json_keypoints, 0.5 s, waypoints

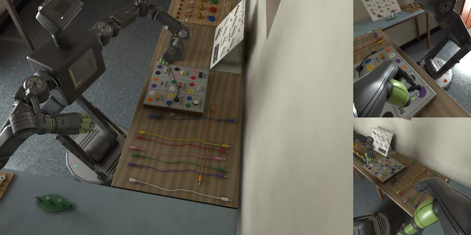R 323 -278 378, -31 38 -87, 77 64 1, 96, tips 15 -12 123, 21 106 124, 4 106 125, -13 107 122, -28 104 102. L 265 423 82, -42 -2 -91, -4 100 0, 2, tips 15 -35 124, 16 -58 125, 7 -45 63, -11 -43 56, -22 -42 51. Base. Camera 931 -627 1247, -27 52 -81, 87 49 2
{"right": {"points": [360.5, -324.2, 482.0, 278.3, -315.1, 377.5, 367.6, -241.0, 378.1], "thumb": [14.9, -12.1, 123.1], "index": [21.1, 105.7, 124.2], "middle": [4.0, 106.3, 125.3], "ring": [-12.5, 106.7, 121.6], "little": [-28.1, 104.4, 102.2]}, "left": {"points": [315.9, 425.1, 190.5, 264.5, 434.0, 81.9, 265.5, 411.9, 81.8], "thumb": [15.0, -34.5, 124.0], "index": [15.8, -58.1, 124.9], "middle": [6.9, -45.2, 62.5], "ring": [-10.5, -43.0, 56.1], "little": [-22.0, -41.8, 50.5]}, "base": [0.0, 0.0, 0.000]}

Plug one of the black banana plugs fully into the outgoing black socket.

{"right": {"points": [359.6, -324.5, 482.2, 277.5, -315.3, 377.7, 366.7, -241.2, 378.4], "thumb": [14.9, -12.0, 123.1]}, "left": {"points": [277.9, 415.2, 227.9, 263.3, 423.6, 108.7, 264.1, 403.6, 108.8], "thumb": [17.0, -45.5, 121.0], "index": [17.0, -49.0, 121.6], "middle": [6.9, -45.2, 62.4], "ring": [-10.7, -43.2, 56.1], "little": [-21.6, -41.8, 50.4]}}
